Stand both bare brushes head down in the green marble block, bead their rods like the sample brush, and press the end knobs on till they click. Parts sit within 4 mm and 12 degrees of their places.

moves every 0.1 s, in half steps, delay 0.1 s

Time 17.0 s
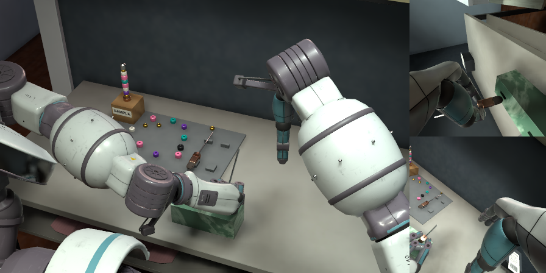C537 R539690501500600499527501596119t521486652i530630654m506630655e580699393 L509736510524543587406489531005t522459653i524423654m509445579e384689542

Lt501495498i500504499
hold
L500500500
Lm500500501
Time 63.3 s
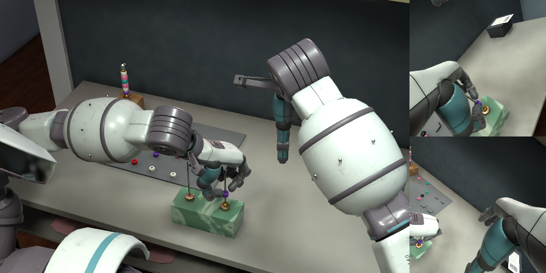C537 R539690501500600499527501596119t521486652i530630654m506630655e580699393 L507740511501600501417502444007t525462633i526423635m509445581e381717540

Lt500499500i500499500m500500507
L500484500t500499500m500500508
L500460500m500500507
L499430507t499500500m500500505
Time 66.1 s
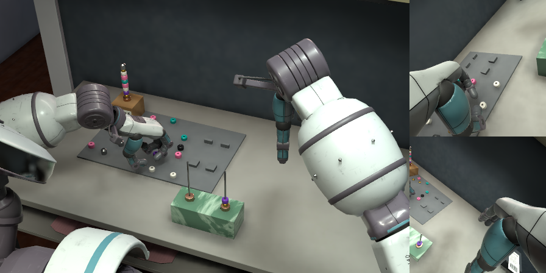C537 R539690501500600499527501596119t521486652i530630654m506630655e580699393 L459759562501600501417502444007t524461633i526422635m509446592e324729533

L505522496
L503526497
L501522497
L499516498
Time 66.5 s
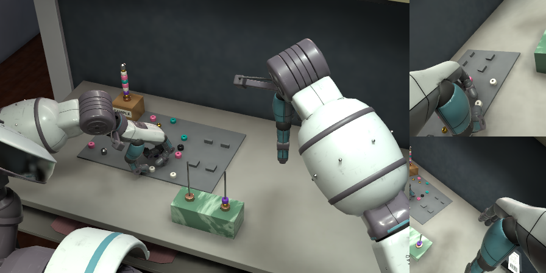C537 R539690501500600499527501596119t521486652i530630654m506630655e580699393 L460764561501600501417502444007t524461633i526422635m509446592e325732532

L500506500
hold
L500502500t500499500i500501500
Lt500496500i500504500
hold
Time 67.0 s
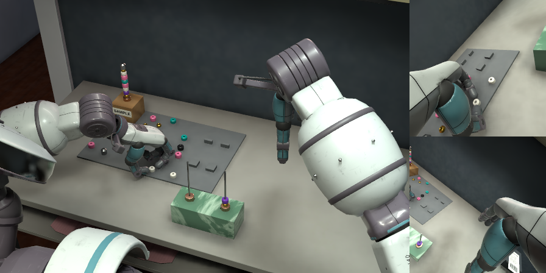C537 R539690501500600499527501596119t521486652i530630654m506630655e580699393 L460765561501600501417502444005t524460633i526423635m509446592e324732532

L500502500t500496500i500504500
Lt500502500i500499500
Lt500500499i500501499m500500499
Lt500499499i500502499m500501496
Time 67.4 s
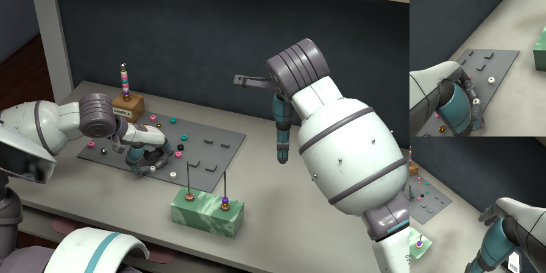C537 R539690501500600499527501596119t521486652i530630654m506630655e580699393 L460765561501600501417502444003t524459633i527425634m509446592e324732532

hold
Lt500498500i500503500m500500496
Lm500500496
Lt500497499m500500496
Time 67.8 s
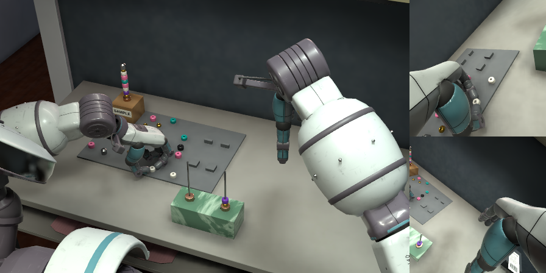C537 R539690501500600499527501596119t521486652i530630654m506630655e580699393 L460765561501600501417502444002t524458633i527427635m509446587e324732532

L500498500t501497499m500500496
L500482500m500500496
L504462498t501497499i501503499m500499497e504476509
L512444493m500499498
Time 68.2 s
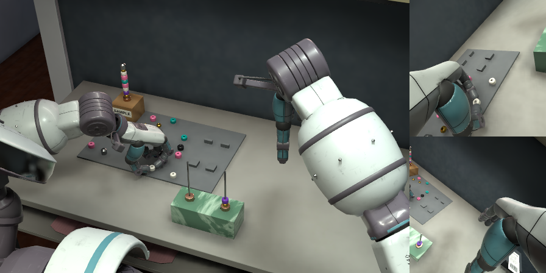C537 R539690501500600499527501596119t521486652i530630654m506630655e580699393 L460761561501600501417502444001t524458633i527426635m509446582e325730533

L522438485
L540436471
L558434461
L567434453e573466526
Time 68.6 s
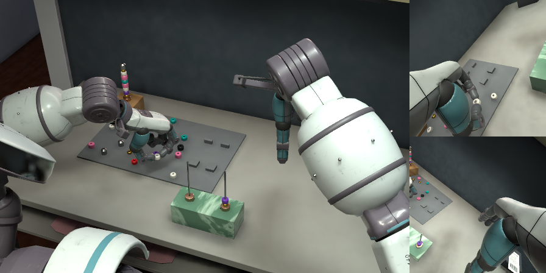C537 R539690501500600499527501596119t521486652i530630654m506630655e580699393 L468748556502600501417502444002t524458633i527427635m509445581e333725537

L571436451e577464524
L571436451e581464523
L570436450e581466519
L570438450e584462515
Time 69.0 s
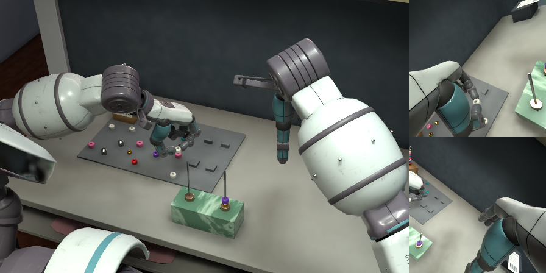C537 R539691501500600499527501596119t521486652i530630654m506630655e580699393 L482735545501600501417502444002t524458633i527427635m509445581e350717541

L569438448e584460511
L568442444e585462506
L565444438e583460503
L562450431
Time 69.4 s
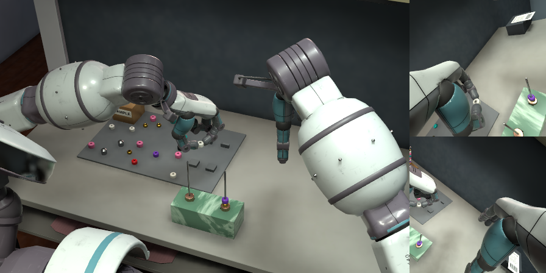C537 R539690501500600499527501596119t521486652i530630654m506630655e580699393 L496722533501600501417502444002t524458633i527427635m509445581e368709543

L558460424
L544478417
L529498417
L517516437e532502493
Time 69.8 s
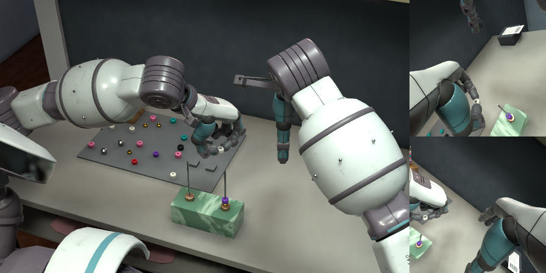C537 R539691501500600499527501596119t521486652i530630654m506630655e580699393 L505717516501600501417502444002t524458633i527427635m509445581e382705541

L508522462
L505516485
hold
L500500500
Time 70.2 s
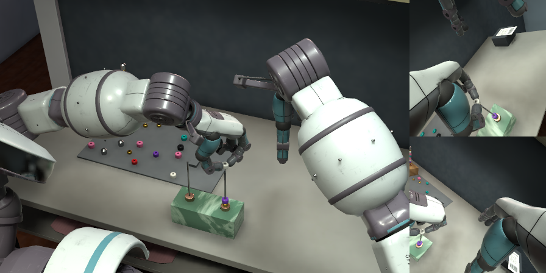C537 R539691501500600499527501596119t521486652i530630654m506630655e580699393 L507721511501600502418502443002t524458633i527427635m509445581e384706541

L500500500498500501500
hold
L500500500
hold
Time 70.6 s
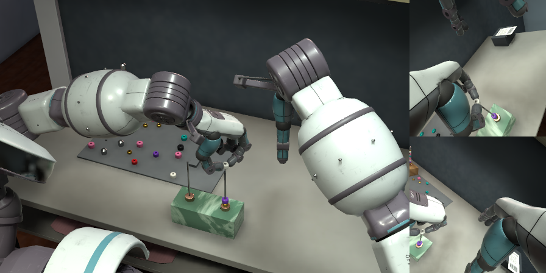C537 R539690501500600499527501596119t521486652i530630654m506630655e580698393 L507721511501600501418501443002t524458633i527427635m509445581e384706540

L498506501
L500514500
L500516500
L500516500
L500520500
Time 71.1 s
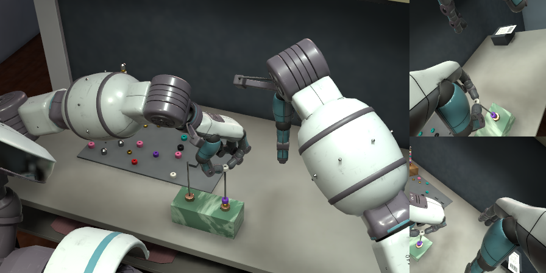C537 R539690501500600499527501596119t521486652i530630654m506630655e580698393 L507723511501600501418501443002t524458633i527427635m509445581e384708540

L500528500
L500538500
L500546500
L500550500e488526498
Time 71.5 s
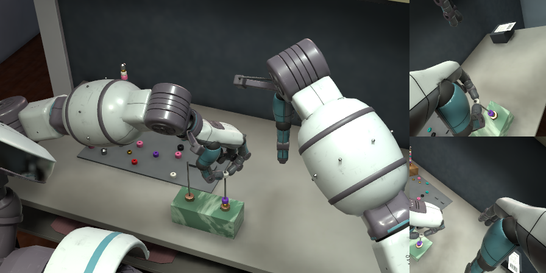C537 R539690501500600499527501596119t521486652i530630654m506630655e580698393 L507730511501600501418501443002t524458633i527427635m509445581e383713540

L500548500t501498500e488522498
L500538500t500499500i500501500
L500526500t500501500i500499500
L500514500
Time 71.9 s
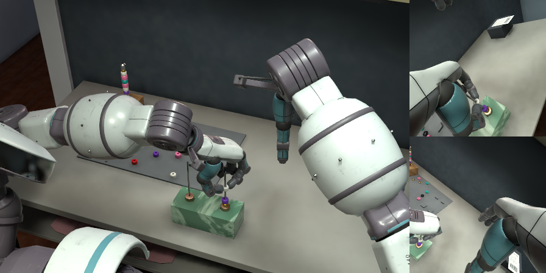C537 R539690501500600499527501596119t521486652i530630654m506630655e580699393 L507738511501600501418501443002t524458633i527427635m509445581e381717539

Li500499500
Lt500501500i500499500
Lt500504500i500497500
Li500496500
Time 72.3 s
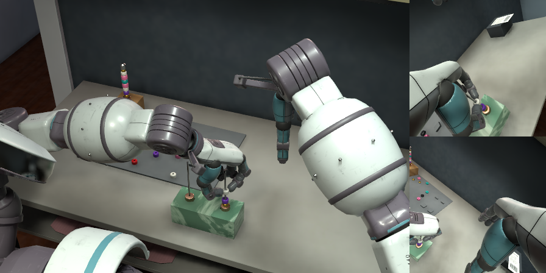C537 R539690501500600499527501596119t521486652i530630654m506630655e580699393 L507740511501600501418501443004t524460633i527425635m509445581e381717539

Lt500502500i499497500m500501503
Li499498500m500500507
L500486500m500500508
L498464501m500500507
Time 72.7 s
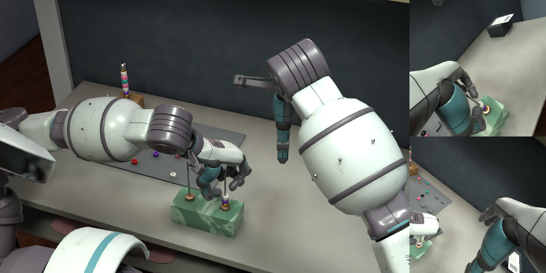C537 R539690501500600499527501596119t521486652i530630654m506630655e580699393 L507739511501600501418501443009t524462633i526421635m509446586e381717539

L493436505m500500505
L485414511e497450510
L468414526e477448514
L447428544e450462514
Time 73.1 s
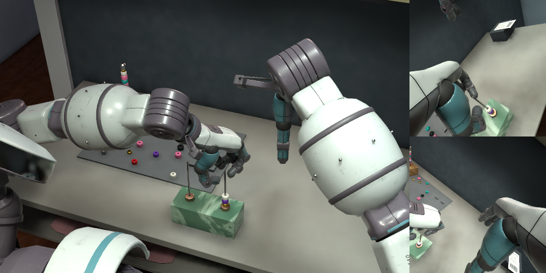C537 R539691501500600499527501596119t521486652i530630654m506630655e580699393 L505725513501600501418501443009t524462633i526421635m509446592e380708541

L429458559e425484512
L420482568
L416504569
L418516568
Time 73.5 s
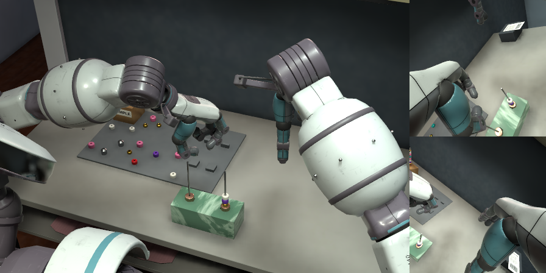C537 R539690501500600499527501596119t521486652i530630654m506630655e580699393 L490718525501600501418501443009t524462633i526421635m509446592e362707543

L420524568
L419528566e403520490
L419530566e401518486
L417530567e408518482
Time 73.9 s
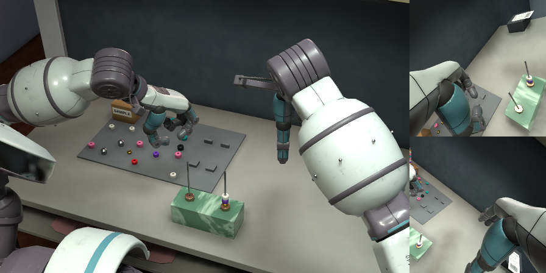C537 R539691501500600499527501596119t521486652i530630654m506630655e580699393 L473723540501600501417501444009t524462633i526421635m509446592e342712541

L420532568e408524477
L422534567e414520475
L421536565e415518472
L421536565e421516470
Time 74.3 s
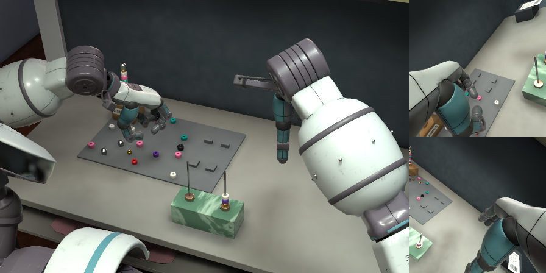C537 R539690501500600499527501596119t521486652i530630654m506630655e580699393 L456729554501600501417501444009t524462633i526421635m509446592e324716537

L421538565e424516468
L421540565e431514468
L421542565e432512467
L423540564
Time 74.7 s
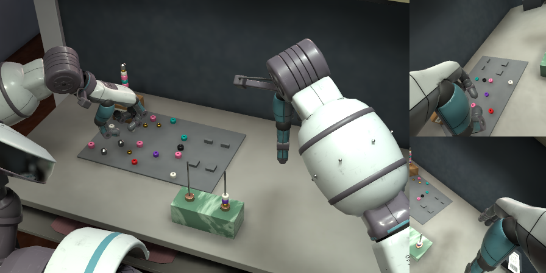C537 R539690501500600499527501596119t521486652i530630654m506630655e580699393 L440738568501600500417501444009t524462633i526421635m509446592e309719530

L422544562
L424548562
L427554560
L434560555
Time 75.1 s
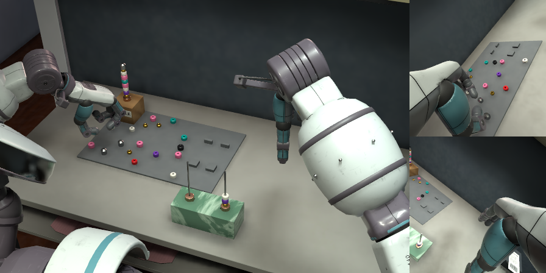C537 R539690501500600499527501596119t521486652i530630654m506630655e580699393 L424747581501600500417501444009t524462633i526421635m509446592e298722524

L450558542
L471550523e483510485
L489532509
L496514502
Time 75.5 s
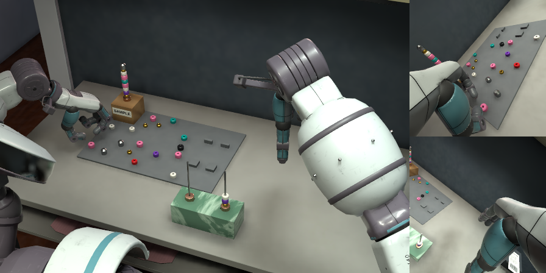C537 R539690501500600499527501596119t521486652i530630654m506630655e580699393 L415758589501600500417501444009t524462633i526421635m509446592e294725520

hold
hold
L502502499
L506508498
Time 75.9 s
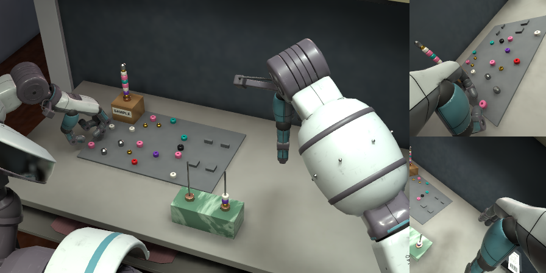C537 R539690501500600499527501596119t521486652i530630654m506630655e580699393 L415759589501600501418501443009t524462633i526421635m509446592e294725520

L508514494
L507522495
L503524497
L502522499
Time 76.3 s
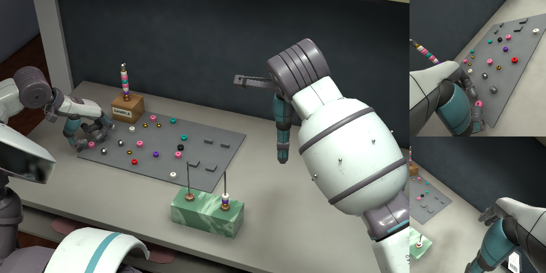C537 R539690501500600499527501596119t521486652i530630654m506630655e580699393 L416763588501600500418501443009t524462633i526421635m509446592e295727520

L500514500
L500508500
hold
Lt500499500i500501500
Lt500495500i500505500
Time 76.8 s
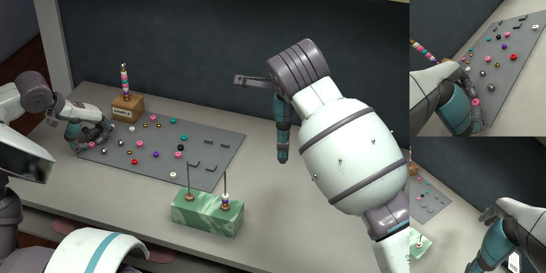C537 R539690501500600499527501596119t521486652i530630654m506630655e580699393 L416765588501600501418501443008t524462633i526421635m509446592e295728519

hold
L500502500i500504500
Lt500501500i500500499
Lt500499499i500502499m500500498
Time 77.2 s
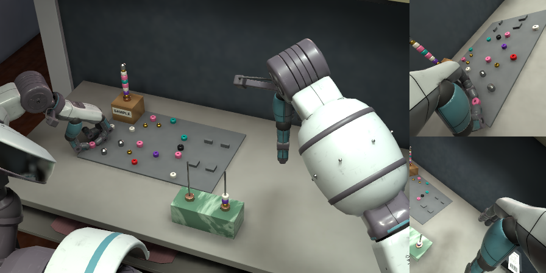C537 R539690501500600499527501596119t521486652i530630654m506630655e580699393 L416765588501600501418501443004t524459633i526424635m509446592e295728519

Lm500501496
Lt500498499i500503500
Lm500500496
Lt500497499m500500496
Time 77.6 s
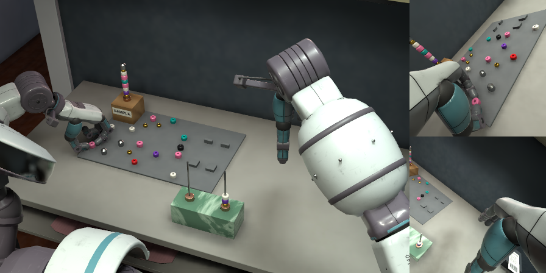C537 R539690501500600499527501596119t521486652i530630654m506630655e580699393 L416765588501600501418501443003t524459633i527425635m509446588e295728519

Li501503499m500500496
L500498500m500500496
L502480499t501497499m500500497
L505460496i500503499m500499497
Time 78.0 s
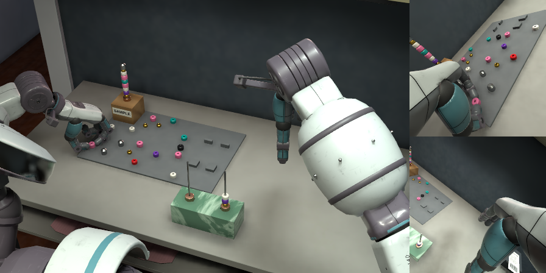C537 R539691501500600499527501596119t521486652i530630654m506630655e580699393 L417764588501600500418501443003t524459633i527425635m509446583e295727520

L516444487
L531440474e514476518
L552444457e527482524
L570450443e537486528
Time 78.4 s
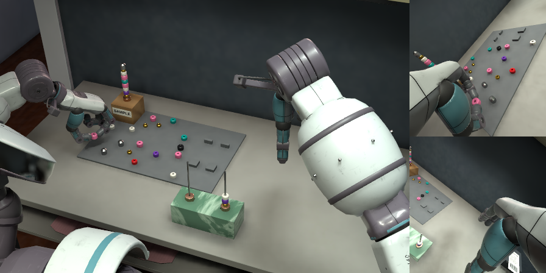C537 R539690501500600499527501596119t521486652i530630654m506630655e580699393 L422752583501600501418501443003t524459633i527425635m509445581e298723523

L579454435
L580452437
L581454434
L581454434
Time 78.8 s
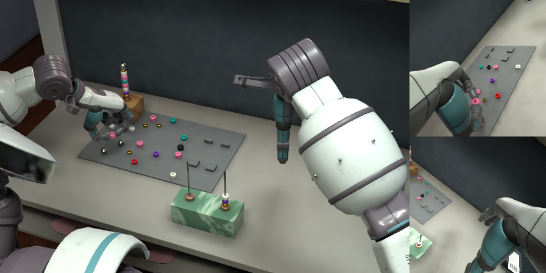C537 R539690501500600499527501596119t521486652i530630654m506630655e580699393 L439742569501600501418501443003t525459633i527425635m509445581e309722530

L581456434e566482534
L579456435e570478534
L579456435e576480532
L581458434e579484530
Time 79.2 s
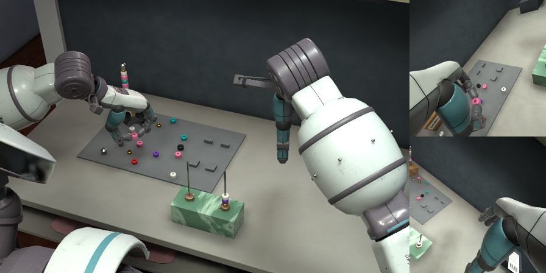C537 R539691501500600499527501596119t521486652i530630654m506630655e580699393 L455733555501600501418501443003t525459633i527425635m509445581e324718536

L581456434e585476528
L580458432e591476525
L581458434e592474523
L582464432e592474518
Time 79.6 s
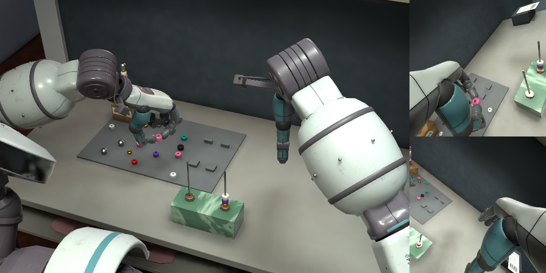C537 R539691501500600499527501596119t521486652i530630654m506630655e580699393 L472724541501600501418501443003t525459633i527425635m509445581e343713541

L583466433
L584468431
L584476431
L586484430
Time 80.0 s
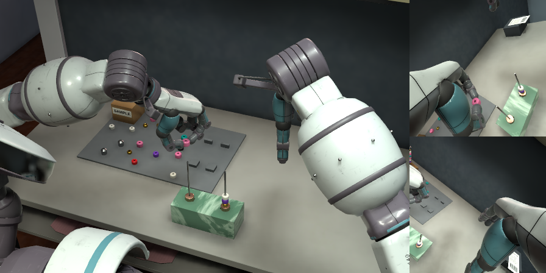C537 R539690501500600499527501596119t521486652i530630654m506630655e580699393 L489718526501600501418501443003t525459633i527425635m509445581e364708543

L584496431e597482495
L578506433501502497500e587486490
L560516451
L537520470
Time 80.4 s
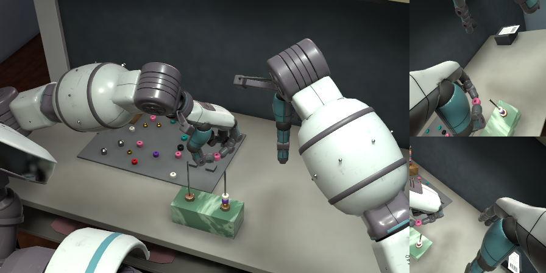C537 R539690501500600499527501596119t521486652i530630654m506630655e580699393 L505719513501600501417501444003t525459633i527425635m509445581e382705541

L514516488
hold
hold
hold
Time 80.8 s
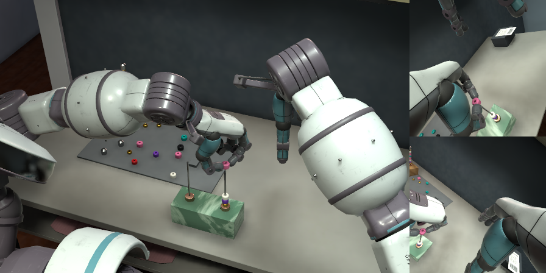C537 R539690501500600499527501596119t521486652i530630654m506630655e580699393 L507721511501600501417502444003t525459633i527425635m509445581e384706541

L499506498
L499512498
L500516500
L500514500
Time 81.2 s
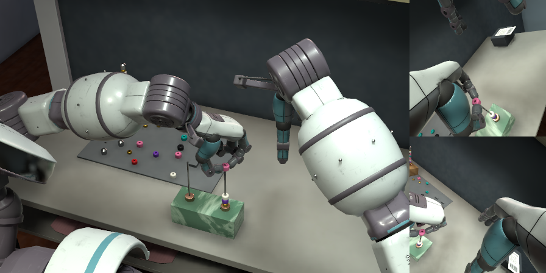C537 R539690501500600499527501596119t521486652i530630654m506630655e580699393 L507723511502600501417502444003t525459633i527425635m509445581e384708540

L500520500
L500528500
L500538500
L500546500
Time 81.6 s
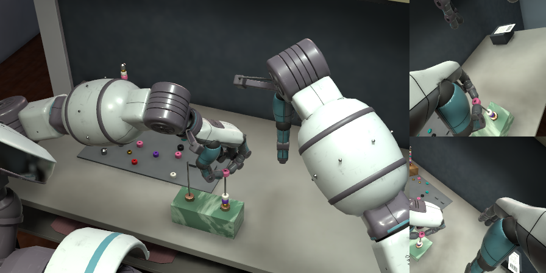C537 R539690501500600499527501596119t521486652i530630654m506630655e580699393 L507728511502600501417502444003t525459633i527425635m509445581e383712540

L500550500
L500548500t500498500e490522497
L500538500t500499500i500501500
L498528501t500501500i500499500
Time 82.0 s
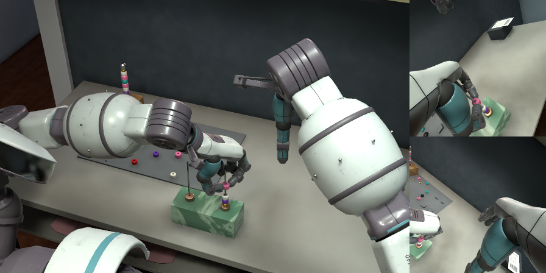C537 R539690501500600499527501596119t521486652i530630654m506630655e580699393 L507738511501600501417502444004t524459633i527425635m509445581e381717540

hold
L500504500t500501500i500499500
Lt500501500i500499500
Lt500503500i499497500
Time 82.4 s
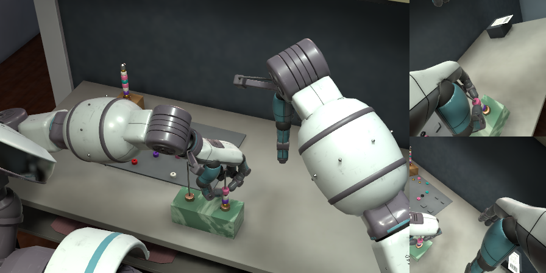C537 R539690501500600499527501596119t521486652i530630654m506630655e580699393 L507739511502600501417502444006t524460633i526424635m509445581e381718539

Lt500503500
Li500497500m500501503
Lm500500507
L500488500t500499500i500500499m500500508
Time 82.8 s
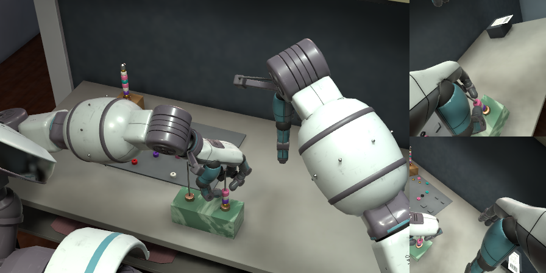C537 R539690501500600499527501596119t521486652i530630654m506630655e580699393 L507739511502600501417502444010t524463633i526420635m509446584e381718539

L500466500t500499500i500501500m500500507
L499440509m500500505
L498420522e506448508
L496430547
